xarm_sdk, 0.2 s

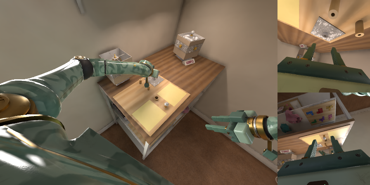R 424 -145 167, 18 55 -81, -94 33 1, 46. L 664 229 95, 72 0 -69, -4 100 -4, 52. Base. Camera 125 38 572, 55 32 -77, 50 -87 0
right.set_servo_cartesian([423.7, -145.2, 167.1, 179.4, 35.5, -109.5])
right.set_gripper_position(354)
left.set_servo_cartesian([663.6, 229.0, 95.1, -176.4, 45.9, -175.2])
left.set_gripper_position(404)
base.move(0.0, 0.0, 0.0)

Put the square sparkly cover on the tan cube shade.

left.set_servo_cartesian([665.1, 222.9, 91.3, -180.4, 47.8, -181.6])
base.move(0.0, 0.1, 0.0)
